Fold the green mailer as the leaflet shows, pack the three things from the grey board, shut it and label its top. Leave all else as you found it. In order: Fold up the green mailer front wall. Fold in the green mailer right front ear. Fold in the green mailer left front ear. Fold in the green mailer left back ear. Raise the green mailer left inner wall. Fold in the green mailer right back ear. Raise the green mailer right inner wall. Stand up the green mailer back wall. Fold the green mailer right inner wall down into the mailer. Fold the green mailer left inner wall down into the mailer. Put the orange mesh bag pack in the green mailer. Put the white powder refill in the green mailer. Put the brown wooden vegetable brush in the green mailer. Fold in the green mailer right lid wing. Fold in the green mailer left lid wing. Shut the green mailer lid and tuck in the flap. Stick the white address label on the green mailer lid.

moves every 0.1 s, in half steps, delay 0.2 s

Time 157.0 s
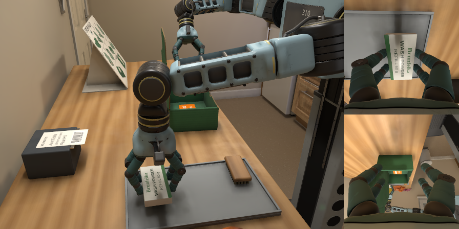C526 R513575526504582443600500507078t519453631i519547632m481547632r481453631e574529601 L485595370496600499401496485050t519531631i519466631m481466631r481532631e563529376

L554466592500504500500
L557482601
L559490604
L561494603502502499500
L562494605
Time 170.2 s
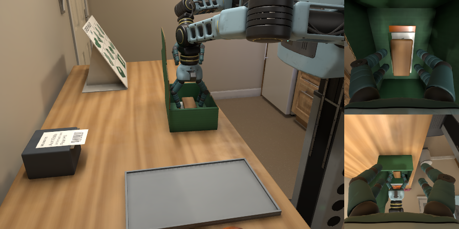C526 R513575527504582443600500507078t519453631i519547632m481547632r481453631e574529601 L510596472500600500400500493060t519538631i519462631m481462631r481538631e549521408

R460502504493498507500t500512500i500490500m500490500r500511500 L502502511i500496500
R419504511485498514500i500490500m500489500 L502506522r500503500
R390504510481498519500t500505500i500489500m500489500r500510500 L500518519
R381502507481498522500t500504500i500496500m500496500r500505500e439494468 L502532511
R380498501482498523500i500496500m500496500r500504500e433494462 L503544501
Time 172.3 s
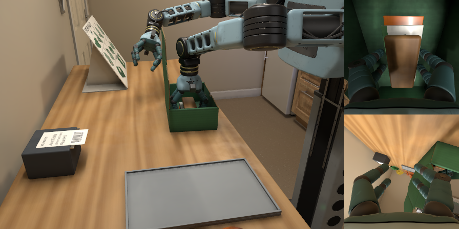C526 R471573512484558420594534506050t519467631i519533631m481533631r481467631e549531585 L510606475500600500400500493070t519543631i519457631m481457631r481543631e548527413

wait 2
R523500509501500497500 Lr500502500
R545502519501498497500
R563502517500498493500
R566502508501498490500 Li500501501
R566504491499498484500
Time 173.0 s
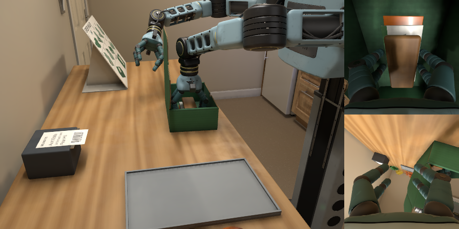C526 R474573514485558420594533507050t519467631i519533631m481533631r481467631e552531588 L510606475500600500400500493070t519543631i519457631m481457631r481542631e548527413

R563506476497498481500
R557508463495498477500
R548508456492498477500
R533504448491498475500m500504500e480498487
R518502443493498474500t500501500i500499500m500502500r500501500 Lr500503500
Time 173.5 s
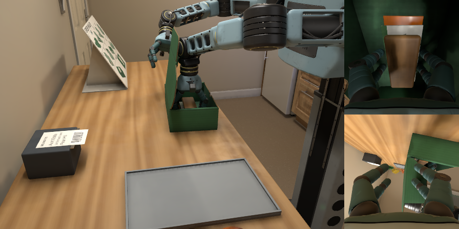C526 R489574512492558419597522507050t519467631i519533631m481530631r481467631e559531593 L510606475500600500400500493070t519543631i519457631m481457631r481543631e548527413

R507500444493498474500t500504499i500494499m500496499r500506499
R500500448492498477500t500508499i500487498m500487498r500513498
R494498454490500485500t500515496i500477494m500477494r500523494 Lt499501499i500501500
R491498460493500493500t500517496i500476493m500476493r500524493
R491496468r500519494 Lt499501500
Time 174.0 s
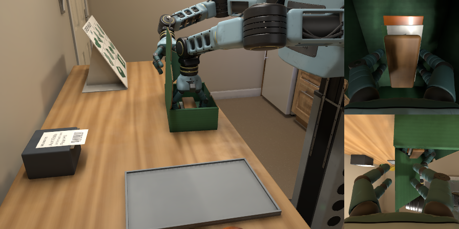C526 R493575500505553415600503508042t519470630i519528630m481526630r481472630e553531588 L510606475500600500400500493070t519543631i519457631m481457631r481543631e548527413

R492494472t500495503i500508504m500507503r500495503
R493492478t500494503i500508505m500506503r500495503
R493494481t500497502i500504503m500502502r500499502
R491496487t500505499i500494498m500492498r500508498 Lt501500500r500501500
R491498487t500510496i500486494m500485494r500515494 Lr500501500
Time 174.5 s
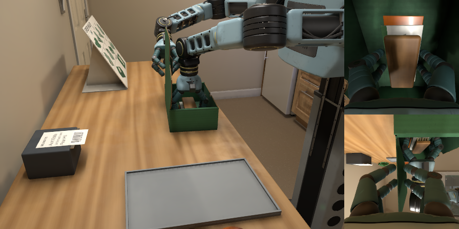C526 R492574493507550414600500508019t519479630i519514629m481516629r481483629e549532584 L510606475500600500400500494071t518544631i519457631m481457631r481544631e548527413

R494498487t500515494i500479489m500477488r500523489 Lr500501501
R495498489t500510496i500485492m500481491r500518491
R495498492t500508497i500484491m500481490r500520490 Lr500500501
R495498492t500510495i500481488m500478487r500523486 Lt500499501
R496498490
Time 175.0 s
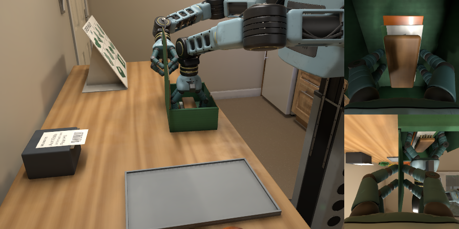C526 R490573491507550414600500508002t519489627i519507626m481509627r481489627e547532583 L510606475500600500400500494071t519544631i519457631m481457631r481544631e548527413

R497498492
R500498493t500509496i500481489
R503498493
R504498495
R502498496
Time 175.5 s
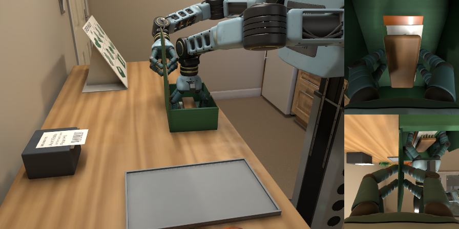C526 R490573491507550414600500508001t519489626i519506626m481508627r481489627e546532582 L510606475500600500400500493071t519544631i519457631m481457631r481544631e548527413

Lm500501500r500499500
hold
Lt500498500
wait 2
Rt500507497i500485491m500482490r500520489 L503518498t499498500m500501500
Rt500505498i500487493m500484491r500517491
R504494502t500503499i500493497m500492496r500509496
R507488515t500501500i500499500m500499500r500501500 Li500502501m500501501
R511476536t500498500i500502500m500502500r500498500 Lr500498501
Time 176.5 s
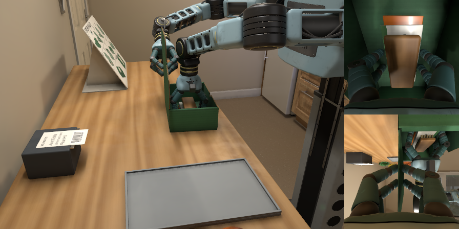C526 R490573491507550414600500508001t519489627i519506626m481508627r481489627e547532582 L510606475500600500400500493071t519543631i519457631m481457631r481544631e548527413

R511462562t500497500i500504500m500504500r500496500
R512456578t500488501i500516502m500514501r500488501
R508456580t500471502i500530504m500531502r500471502 Lt500499501
R515462571t500473503i500530505m500531503r500467502 L502510496500498500500
R531474561t500482502i500523503m500521502r500479502 L501494497500496500500
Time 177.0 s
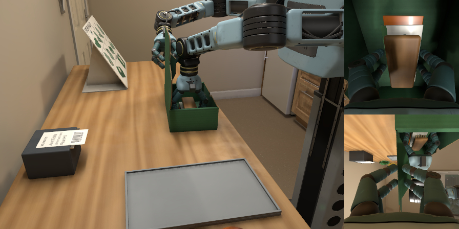C526 R492568500506550414600500507011t519484628i519511627m481514628r481483628e552530588 L510606475500600500400500493070t518543631i519457631m481457631r481544631e548527413

R551490543507500500500r500492501 L500466496500494500500
R570506524520498502500i500506500 L500432496t501499500r500498500
R583516507530498502500r500501500 L504402495t501500500i500499500r500500499
R587522499535498504500i500502500 L506388498t500501499m500499499r500501499
R585526496537498502500t500499500 L506394480t500491499i500505499m500509499r500496499
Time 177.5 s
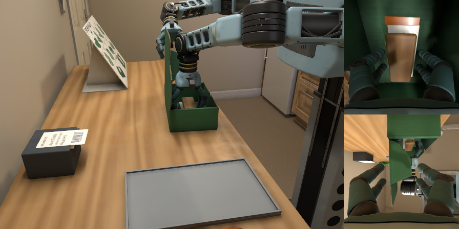C526 R499563513506554416600500507067t519458631i519541631m481542631r481457631e564529596 L509601475500600500400500491068t518542632i519458632m481458632r481542632e548524412

R582526495537498502500 L508414450503500501500i500509500r500495500
R577528487537498502500 L510442415509502504500t500495500i500504499m500505500r500495500
R573526470537498502500 L508466390523504509500t500497500i500505500m500504500r500495500
R559524451537498502500e463482483 L505484378533506515500i500503500r500495500e568510350
R540520432537500502500e429468462 L502494373540508517500t500496500i500505500m500505500e587524350
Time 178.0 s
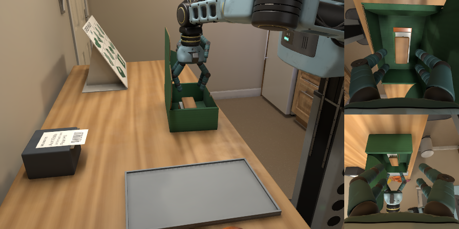C526 R518570513505575434600501508070t519457631i519543631m481542631r481457631e572528600 L510579468498600502400499491055t519534631i519464631m481465631r481538631e552514401

R521518421537500502500 L500496374541508519500t500499500i500502500m500502500
R510516415537500502500 L500496377541508519500
R504514412535498504500 L495496377540506517500
R501514412535498504500 L491496378540506517500
R490514417535500504500 L471498388538506519500
